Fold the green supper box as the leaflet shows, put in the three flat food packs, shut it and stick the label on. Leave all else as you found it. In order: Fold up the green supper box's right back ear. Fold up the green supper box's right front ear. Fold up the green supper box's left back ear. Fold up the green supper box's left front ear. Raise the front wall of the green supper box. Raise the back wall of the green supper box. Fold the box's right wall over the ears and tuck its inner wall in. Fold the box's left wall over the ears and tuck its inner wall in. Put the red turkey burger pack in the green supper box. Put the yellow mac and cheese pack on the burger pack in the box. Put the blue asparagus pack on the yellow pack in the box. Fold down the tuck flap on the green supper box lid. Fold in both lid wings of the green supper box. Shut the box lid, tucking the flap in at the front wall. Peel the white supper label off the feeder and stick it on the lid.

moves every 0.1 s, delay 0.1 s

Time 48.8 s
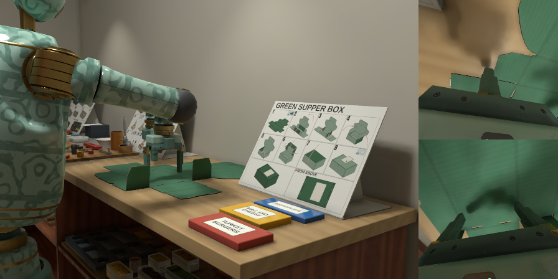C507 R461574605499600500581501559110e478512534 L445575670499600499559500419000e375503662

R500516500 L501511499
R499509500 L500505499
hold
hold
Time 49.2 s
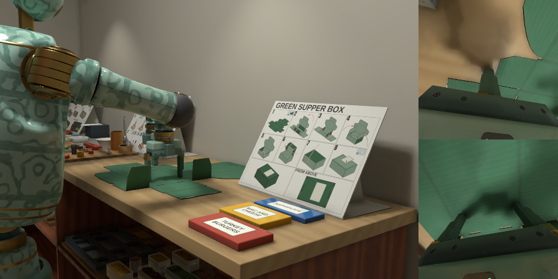C507 R461577605500600500581500558109e477515535 L445579670500600500558500419000e376506661

L505504496
L508503494
L509503493
L507502495499501499500
L505498496495501496500
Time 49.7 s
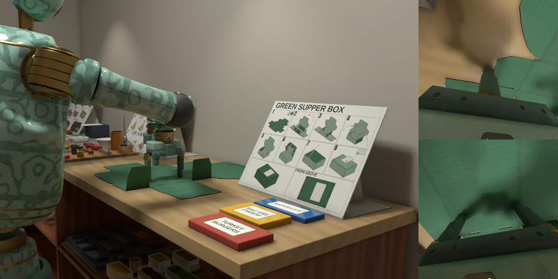C507 R461577605500600500581500558109e477515535 L446579669499600500558501419000e378506660

L504495497489501492500
L504492496484501488500
L504490495481500486500
L505487493479500485500
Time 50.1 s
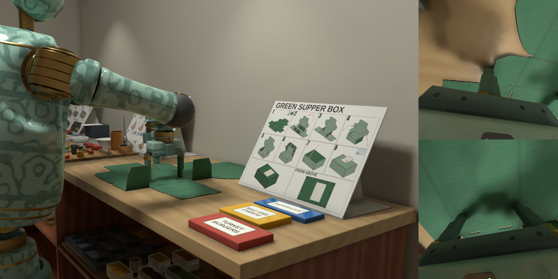C507 R461577605500600500581500558109e477515535 L447577669508599487557484419000e373507662

L507484490478501484500
L511481486481501486500
L514480481485500489500
L519482474490500493500
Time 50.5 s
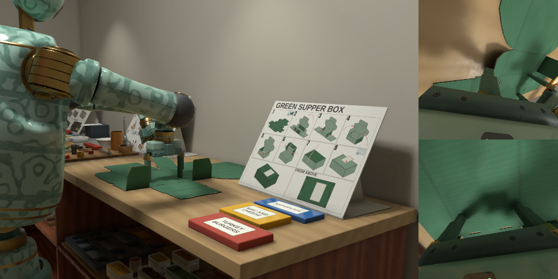C507 R461577605501600500581500558109e477515535 L448571667526588462551453428000e367511664

L521486471495501496500e508496498
L525495466501501500500
L526504464506500504500
L523515468508500506500
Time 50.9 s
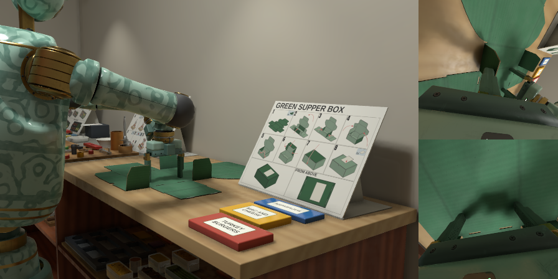C507 R461577605500600500581500558109e477515535 L458565653533582452546442433000e370510662

L518522476508500506500
L511523485507500505500
L506519493505500504500
L502512498503500502500
